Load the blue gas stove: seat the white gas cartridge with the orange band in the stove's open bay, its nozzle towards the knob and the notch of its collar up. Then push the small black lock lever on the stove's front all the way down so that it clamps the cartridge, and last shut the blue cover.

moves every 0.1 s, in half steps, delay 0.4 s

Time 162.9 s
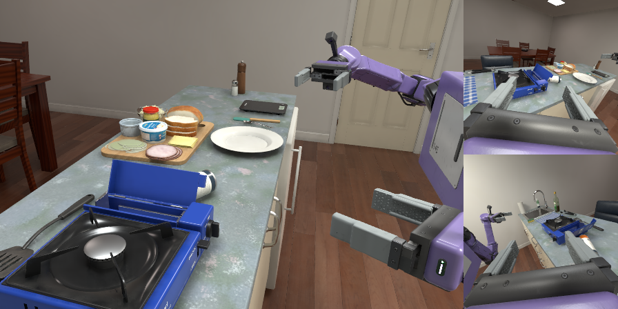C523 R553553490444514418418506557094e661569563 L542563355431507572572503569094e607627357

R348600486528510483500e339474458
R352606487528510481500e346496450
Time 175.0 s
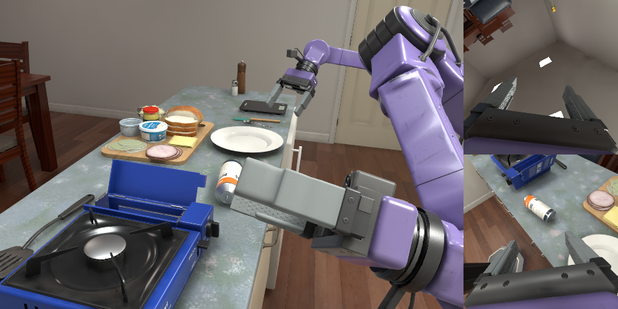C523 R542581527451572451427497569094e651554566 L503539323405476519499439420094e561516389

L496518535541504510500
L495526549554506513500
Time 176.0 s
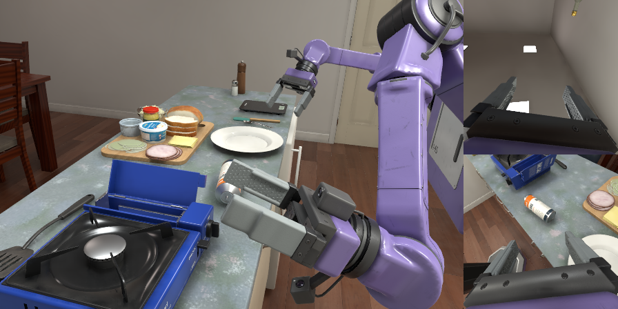C523 R542581527451572451427497569094e651554566 L501549341409459503499496400094e568509392

L493556668570504461500
L495554669574504454500
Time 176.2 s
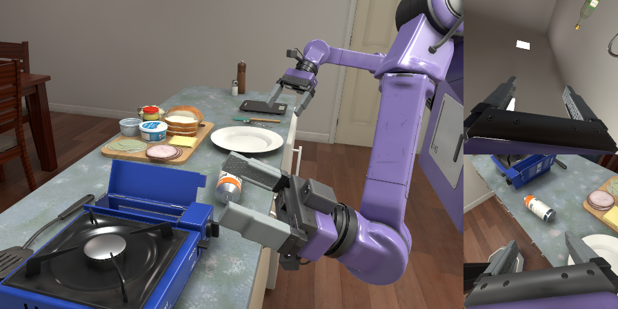C523 R542581527451572451427497569094e651554566 L500554353408461494499519402094e573504391

L497548667579504448500
L497544663581504443500
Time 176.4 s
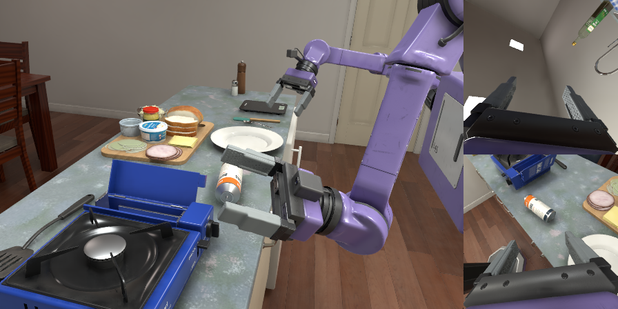C523 R542581527451572451427497569094e651554566 L500559366406469487500538408094e578499388

L498540657578504438500
L497538651576506434500
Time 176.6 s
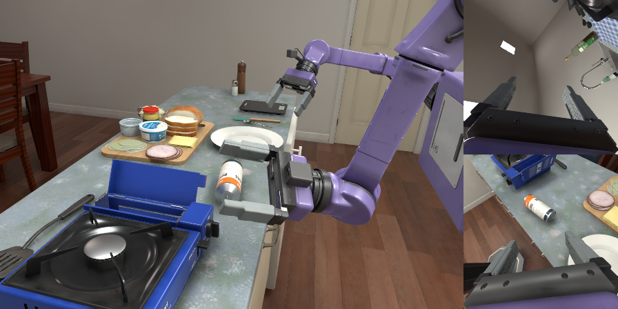C523 R542581527451572451427497569094e651554566 L499564380403482482505555417094e580496381

L499538645573508430500
L502538640571510426500
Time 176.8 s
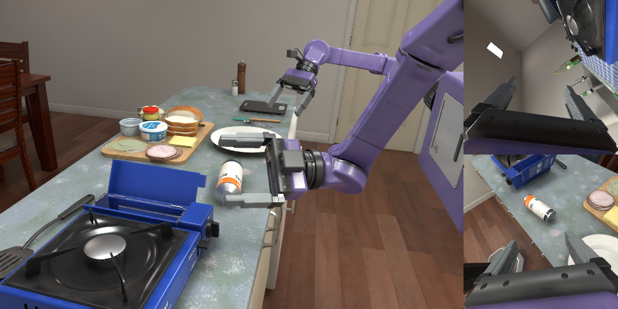C523 R542581527451572451427497569094e651554566 L499568393402500481514571431094e580495373

L504538636569512425500
L506538634566514423500
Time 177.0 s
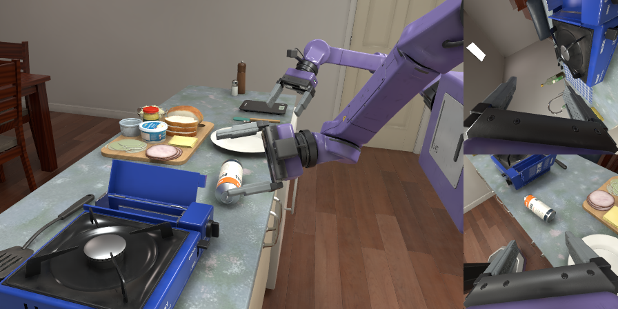C523 R542581527451572451427497569094e651554566 L499571406404521484526581448094e578498365

L507542630564516423500
L507544628564516423500
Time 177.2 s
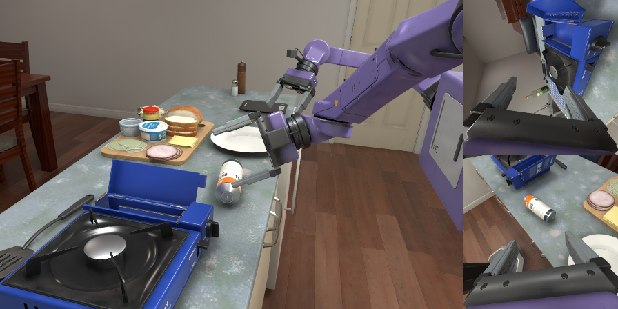C523 R542581527451572451427497569094e651554566 L499574415408537489538583460094e573502359

L509548628564518423500
L509550626564518423500
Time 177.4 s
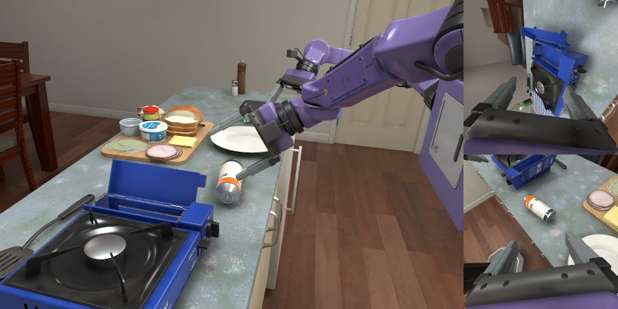C523 R542581527451572451427497569094e651554566 L500578429420560504558578478094e569507355

L511552622563518425500
L510552614561518429500
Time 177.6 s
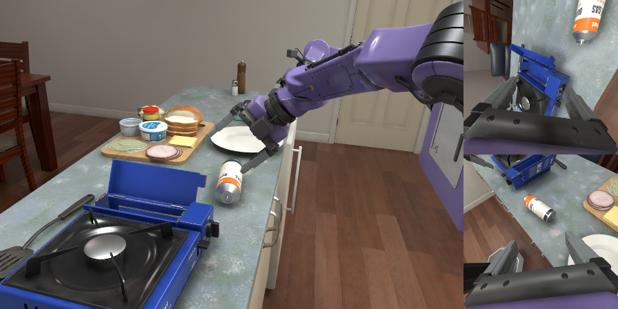C523 R542581527451572451427497569094e651554566 L501581440436574519573567488094e564513354

L510548597556518438500
L508544580551516449500
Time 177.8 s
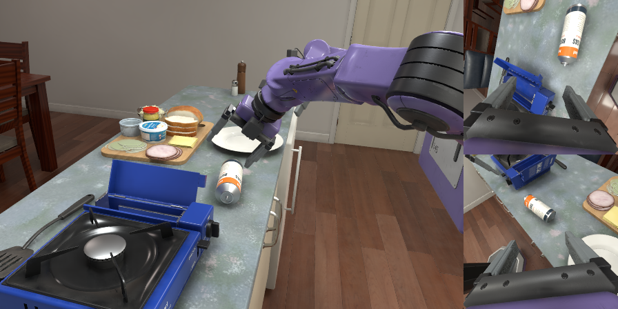C523 R542581527451572451427497569094e651554566 L502584451454582535586551494094e558521354

L508536557540512462500
L506530540529508471500
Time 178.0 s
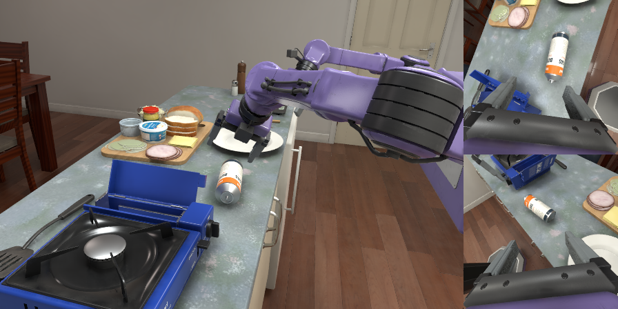C523 R542581527451572451427497569094e651554566 L504588461474582551595532497094e553530356

L504520524518506482500
hold
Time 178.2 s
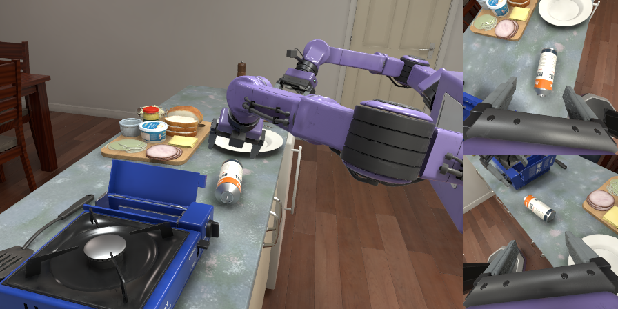C523 R542581527451572451427497569094e651554566 L505591470491576564599516496094e549541359

L500506504
hold
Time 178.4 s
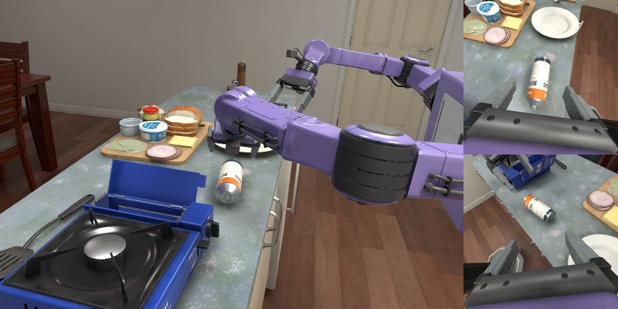C523 R542581527451572451427497569094e651554566 L505594474501569572600505494094e547549362

hold
hold
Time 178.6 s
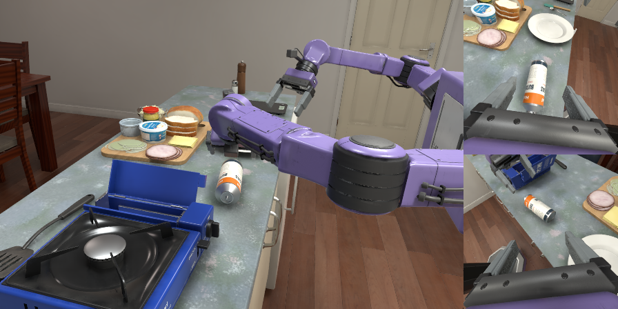C523 R542581527451572451427497569094e651554566 L506595476506565576600501492094e547554363

L501520510488498505496
L502538524477498510492
